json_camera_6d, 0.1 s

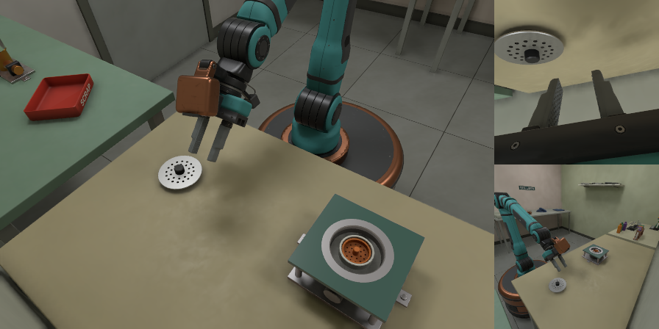R -86 -26 678, -36 93 9, 83 36 -42, 37. Camera 559, -7 -67 -74
{"arm": {"position": [-0.086, -0.026, 0.678], "rotation": [0.418, 0.074, 0.905, 0.835, 0.362, -0.415], "gripper": 0.037}}

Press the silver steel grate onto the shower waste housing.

{"arm": {"position": [-0.129, -0.032, 0.712], "rotation": [0.470, 0.099, 0.877, 0.778, 0.422, -0.464], "gripper": 0.037}}
